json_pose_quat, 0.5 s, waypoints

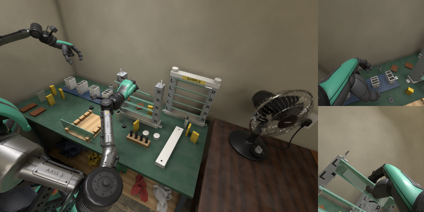R 593 -132 284, 80 19 -58, 55 17 82, 0, tips 16 38 124, 23 54 125, 7 53 126, -10 43 56, -22 42 51. L 518 300 318, 15 -42 -89, -94 -34 0, 65, tips 15 -6 124, 24 -86 125, 6 -87 125, -10 -41 66, -22 -39 59. Base. Camera 121 -642 721, 65 45 -62, 63 -77 10
{"right": {"position": [0.593, -0.132, 0.284], "rotation": [0.293, 0.537, 0.706, 0.356], "gripper": 0.000, "thumb": [0.016, 0.038, 0.124], "index": [0.023, 0.054, 0.125], "middle": [0.007, 0.053, 0.126], "ring": [-0.010, 0.043, 0.056], "little": [-0.022, 0.042, 0.051]}, "left": {"position": [0.518, 0.300, 0.318], "rotation": [0.132, 0.796, -0.560, 0.187], "gripper": 0.065, "thumb": [0.015, -0.006, 0.124], "index": [0.024, -0.086, 0.125], "middle": [0.006, -0.087, 0.125], "ring": [-0.010, -0.041, 0.066], "little": [-0.022, -0.039, 0.059]}, "base": [0.000, 0.000, 0.000]}

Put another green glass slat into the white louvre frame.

{"right": {"position": [0.608, -0.126, 0.278], "rotation": [0.298, 0.513, 0.723, 0.353], "thumb": [0.017, 0.056, 0.118], "index": [0.022, 0.047, 0.123], "middle": [0.006, 0.044, 0.121], "little": [-0.021, 0.041, 0.052]}, "left": {"position": [0.518, 0.300, 0.319], "gripper": 0.066, "index": [0.024, -0.087, 0.125], "middle": [0.006, -0.088, 0.125], "little": [-0.021, -0.039, 0.059]}}
